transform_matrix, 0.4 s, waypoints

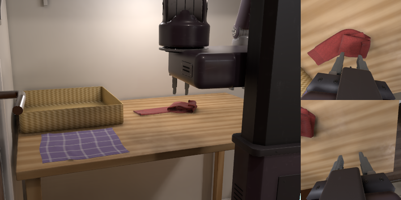R 437 -194 126, 0 0 -100, 0 -100 0, 50. L 559 11 90, 7 -2 -100, -46 -89 -1, 41. Base. Camera -761 492 379, 94 -25 -23, -25 -97 1
right matrix: 1.000 -0.004 0.002 0.437 -0.004 -1.000 0.000 -0.194 0.002 0.000 -1.000 0.126; gripper: 0.050
left matrix: 0.883 -0.465 0.070 0.559 -0.464 -0.885 -0.020 0.011 0.071 -0.014 -0.997 0.090; gripper: 0.041
base: 0.000 0.000 0.000

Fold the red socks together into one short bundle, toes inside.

right matrix: 1.000 -0.004 0.002 0.438 -0.004 -1.000 -0.001 -0.194 0.002 0.001 -1.000 0.125
left matrix: 0.998 -0.054 0.033 0.568 -0.054 -0.999 -0.003 0.114 0.033 0.002 -0.999 0.077; gripper: 0.048
base: 0.000 0.000 -0.001
